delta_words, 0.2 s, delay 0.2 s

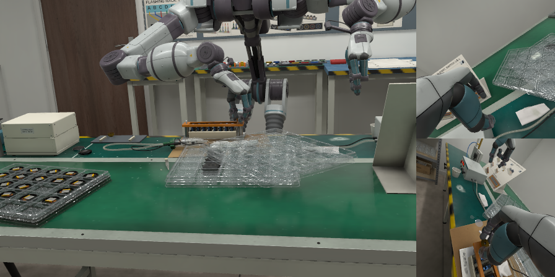R 93 354 1526, 0 100 1, 65 1 -76, 16, tips 22 40 152, 34 76 155, 9 76 154. L 441 233 1312, 0 100 -1, 18 1 98, 30, tips 22 -23 153, 22 -93 155, 9 -54 92. Base. Camera 441, -2 27 96, 100 6 0

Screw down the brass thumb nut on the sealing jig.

R near 1 cw 23 close 1t499500500i500501500m500500500 L near 1 tipaway 0 open 1t500500500i500500500m500500500 B500500500
